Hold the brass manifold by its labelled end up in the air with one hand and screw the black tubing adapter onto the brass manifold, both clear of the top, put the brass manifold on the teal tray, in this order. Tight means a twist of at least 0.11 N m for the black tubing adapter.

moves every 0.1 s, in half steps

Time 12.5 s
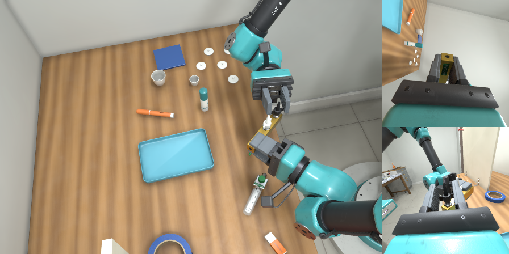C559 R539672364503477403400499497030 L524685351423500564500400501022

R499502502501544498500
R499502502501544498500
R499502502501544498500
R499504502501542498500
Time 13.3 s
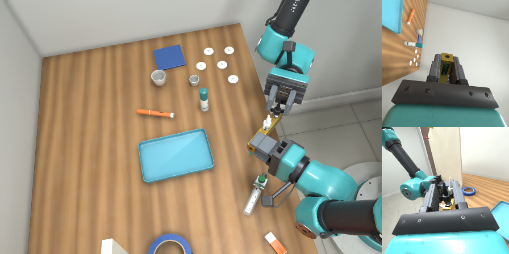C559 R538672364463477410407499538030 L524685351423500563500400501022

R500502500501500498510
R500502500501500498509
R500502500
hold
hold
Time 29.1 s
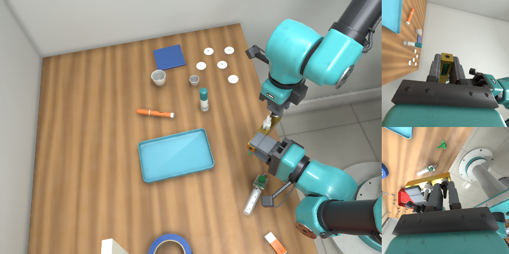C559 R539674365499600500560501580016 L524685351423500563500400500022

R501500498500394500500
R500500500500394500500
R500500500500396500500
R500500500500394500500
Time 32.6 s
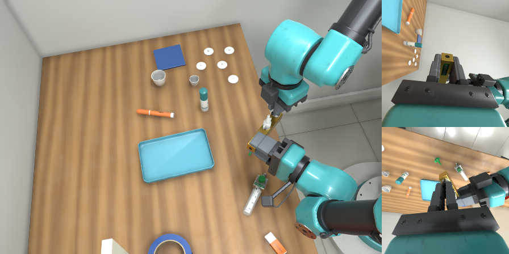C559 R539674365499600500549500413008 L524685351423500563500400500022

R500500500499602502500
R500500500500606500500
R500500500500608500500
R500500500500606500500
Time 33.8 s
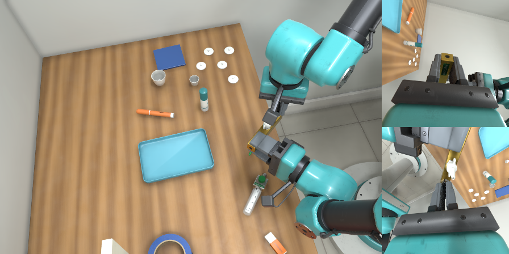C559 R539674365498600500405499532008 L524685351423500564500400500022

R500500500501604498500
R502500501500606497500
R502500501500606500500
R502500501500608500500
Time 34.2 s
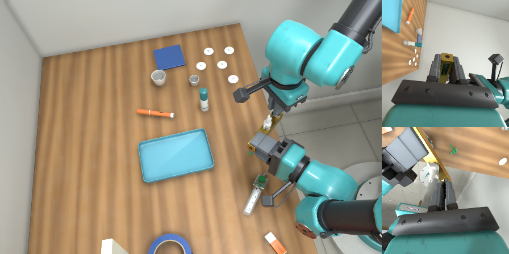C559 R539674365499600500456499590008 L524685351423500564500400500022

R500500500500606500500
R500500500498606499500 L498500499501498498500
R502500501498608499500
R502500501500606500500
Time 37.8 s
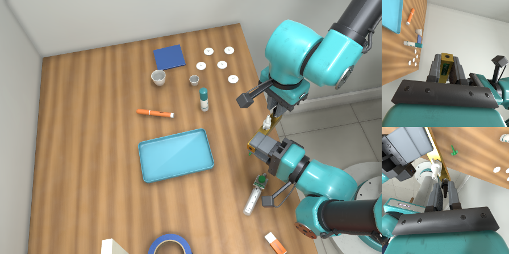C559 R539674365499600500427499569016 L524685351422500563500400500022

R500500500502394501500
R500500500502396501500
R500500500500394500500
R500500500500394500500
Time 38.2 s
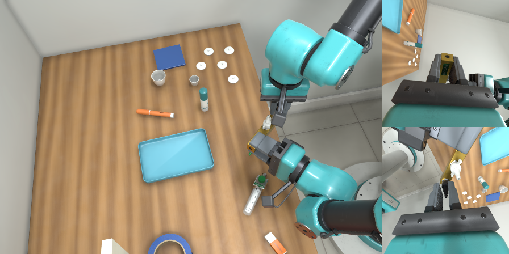C559 R539674365499600500400499496016 L524685351422500563500400500022

R500500500500394500500
R500500500500394500500
R500500500502394501500
R500500500502396501500
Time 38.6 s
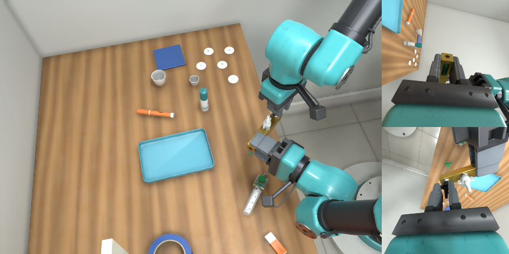C559 R539674365499600500434499425016 L524685351422500563500400500022

R500498500500394500500
R500500500500394500500
R500500500500396500500
R500500500502396501500
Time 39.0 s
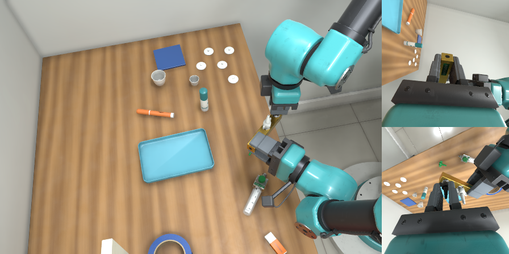C559 R539674365499600500508500400016 L524685351422500563500400500022

R500500500502396501500
R500500500500406500500
R500500500500442500500
hold
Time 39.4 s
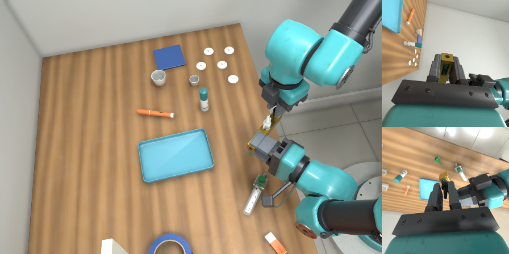C559 R539674365498600500559501420016 L524685351422500563500400500022

R500500500500498500500
hold
R500500500500500500484
hold
hold
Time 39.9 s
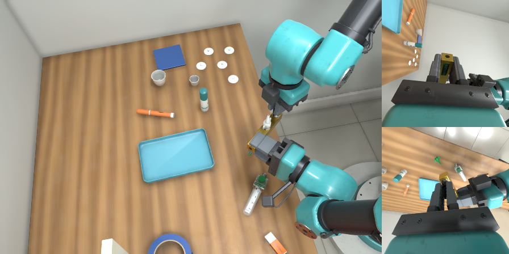C559 R539674365498600500560501420009 L524685351422500563500400500022

hold
R500500500500510500500
R500500500500548500500
R500500500500586500500
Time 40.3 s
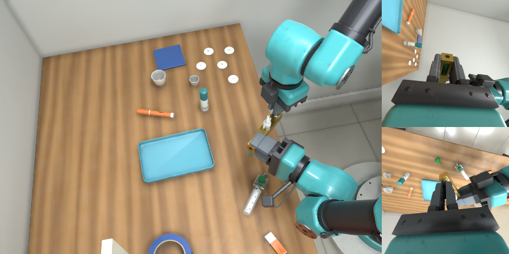C559 R539674365498600500546501411008 L524685351422500563500400500022

R500500500500600500500
R500500500498604499500
R500500500498602499500
R500500500500602500500
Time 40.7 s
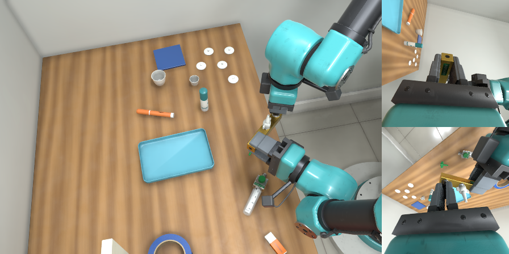C559 R539674365499600500471499404008 L524685351422501563500400500022

R500500500500602500500
R500500500500604500500
R500500503500604500500
R500500503500604500500
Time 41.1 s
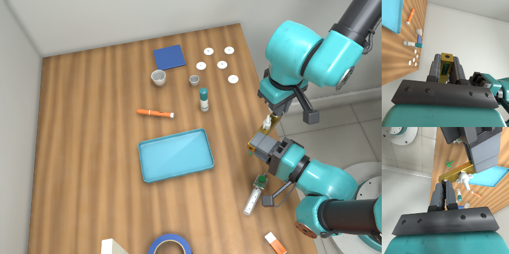C559 R539674365499600500412499453008 L524685351422500563500400500022

R500500503500602500500
R502500501500604500500
R502500501500604500500
R502500501498604499500
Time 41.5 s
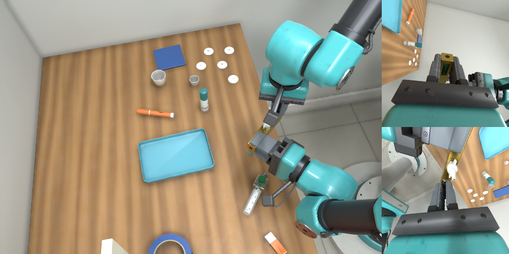C559 R539674365498600500404498530008 L524685351423500563500400500022

R502500501498602499500
R502500501500604500500
R502500501500586500500
R502500501500548500500
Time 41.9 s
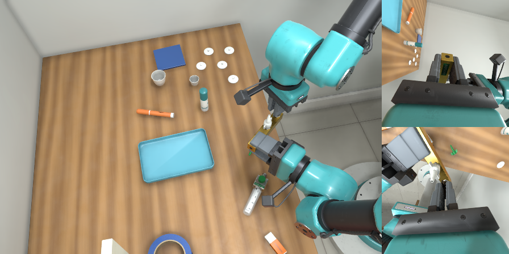C559 R538674365498600500449499586008 L524685351423500564500400500022

hold
hold
R502500501501500498516
hold
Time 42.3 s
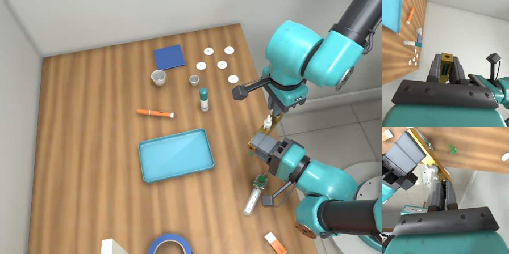C559 R539674365499600500454499589010 L524685351423500564500400500022

hold
hold
hold
R502502501500496500500
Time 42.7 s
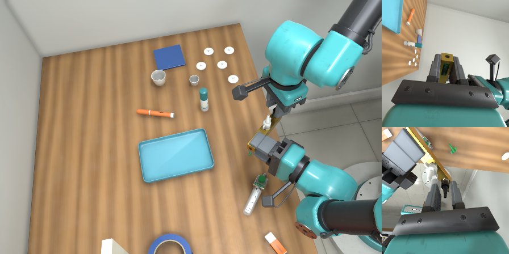C559 R539674365499600501454499589024 L524685351422500563500400500022

R506506502500492500500
R506514502
R503520503
R499516502
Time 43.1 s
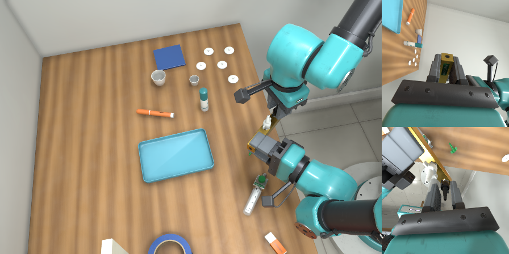C559 R540677366499600501451499587024 L524685351422500563500400500022

R500506500
hold
hold
R500500500500500500497
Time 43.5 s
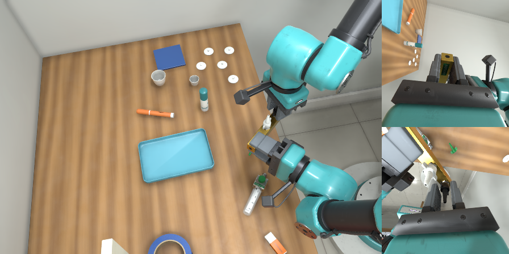C559 R540678366499600500451499587024 L524685351422500563500400500022

hold
R500500500500500500497
hold
R500500500500500500497
hold
R500500500500502500497
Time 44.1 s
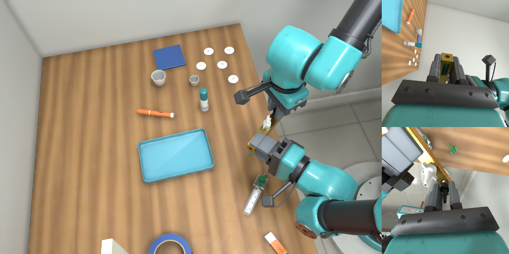C559 R540678366499600500451499587018 L524685351422500563500400500022

R500500500500520500500
R501500498500544500500
R500500497500558500500
R500500497500562500500
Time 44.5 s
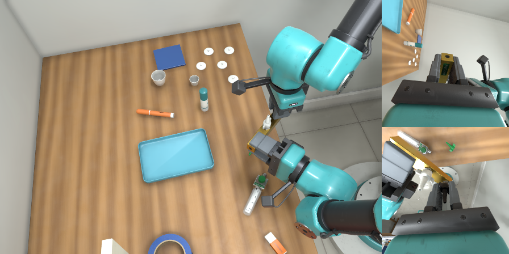C559 R540678365499600501483499599018 L524685351422500563500400500022

R501500498500562500500
R501500498500558500500
R500500500500542500500
hold
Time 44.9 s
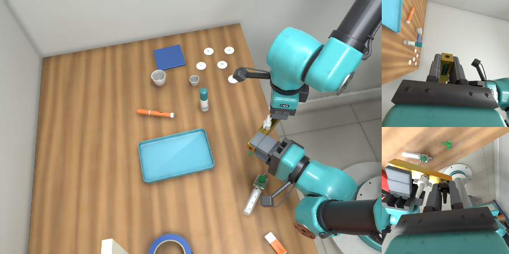C559 R540678365499600501517500599020 L524685351423500564500400500022

hold
R499500502500502500505
hold
R500500500
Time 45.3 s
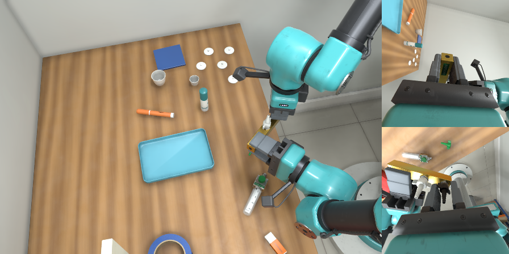C559 R540678365499600500518500598025 L524685351422500563500400500022

R500494500
R500484500
R500460500
R500434500
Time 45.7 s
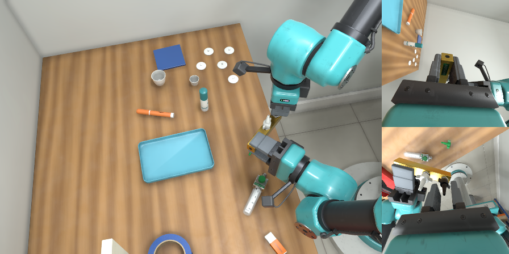C559 R540672365499600501518500598025 L524685351422500563500400500022

R507436529
R515456564 L500498500502500501500
R519478592 L496498505498506509500
R521490604 L494496508495512522500
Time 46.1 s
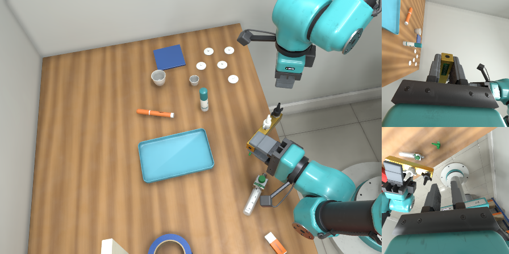C559 R543663380499600500518500598025 L524685351425497566505400502022

R522498610 L487496516490524541500
R522500607 L481496521482538560500
R521500602 L476498527475548575500
R520498593 L476500530470552581500
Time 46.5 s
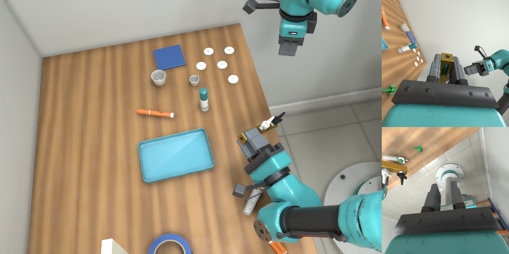C559 R547663404499600500518500598025 L519684356455479587553416507022

R513500567500500500500 L476506530467552579500
R507500542 L475510528463550578500
R504500521 L472516529459550580500
R502498507 L469520529455550579500
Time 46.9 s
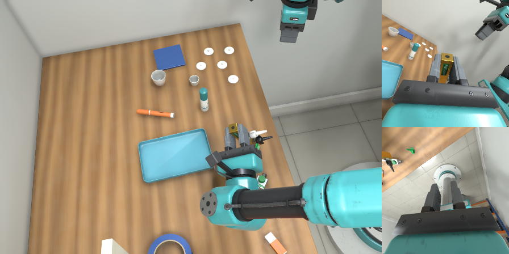C559 R549663412499600500518500598025 L514688362503495600593462496022

L466526526451548574500
L463530527447548573500
L462536526442548572500
L457540525439548569500
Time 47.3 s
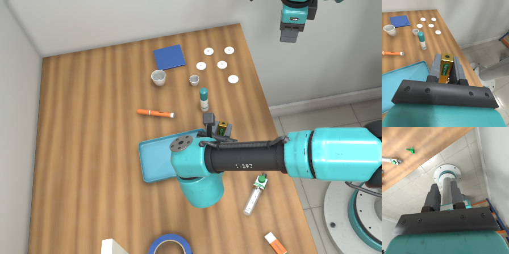C559 R549663412499600500518500598025 L506696366528544585593507465022

L454546522436552564500
L454550522434554557500
L451558522432558553500
L448566520433562549500
